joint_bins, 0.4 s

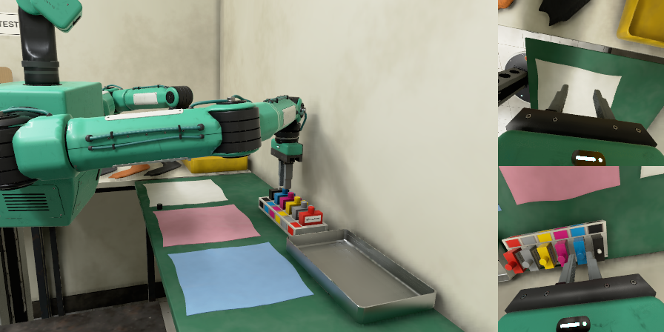R joints 96 -1 -93 64 96 -90 52, 646 107 91, 1 -1 -100, -23 97 -1, 22. L joints 98 95 -89 139 96 -96 -33, 339 409 95, 0 0 -100, 97 22 0, 50. Torso joints 503. Base. Camera 409 -997 428, 12 96 -25, 99 -11 2

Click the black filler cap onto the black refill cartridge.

136 136 132 168 134 126 161 51 128 128 128 128 128 128 128 115 128 128 128 128
